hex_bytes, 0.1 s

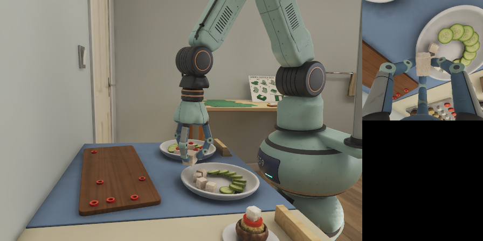R 30 228 659, -1 100 0, 62 1 -78, 33, tips 0 -23 147, 22 13 147, -22 12 146. Base. Camera 309, 1 20 98, 100 -3 0

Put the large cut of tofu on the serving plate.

8458848018097FA713DE4800800800800800800800800800800800800
